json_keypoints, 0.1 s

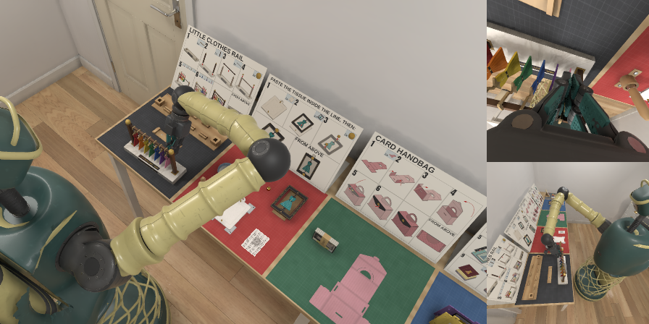R 560 -61 109, -42 5 -91, -12 -99 0, 2. Base. Camera -83 -691 1310, 51 26 -82, 50 -86 4
{"arm": {"points": [610.5, -66.6, 217.9, 561.5, -49.9, 109.0, 558.9, -72.3, 109.1]}, "base": [0.0, 0.0, 0.000]}

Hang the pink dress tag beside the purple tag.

{"arm": {"points": [611.0, -65.9, 217.6, 562.7, -44.4, 108.7, 558.9, -76.6, 108.9]}}
